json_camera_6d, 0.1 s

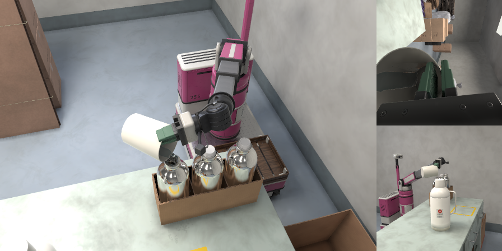R -80 34 992, -94 33 -4, -15 -54 -83, 11. Camera 1997, 0 -67 -74
{"arm": {"position": [-0.080, 0.034, 0.992], "rotation": [0.296, 0.773, -0.562, -0.150, -0.543, -0.826], "gripper": 0.011}}

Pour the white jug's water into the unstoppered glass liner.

{"arm": {"position": [-0.078, 0.035, 0.992], "rotation": [0.294, 0.781, -0.551, -0.133, -0.537, -0.833], "gripper": 0.000}}
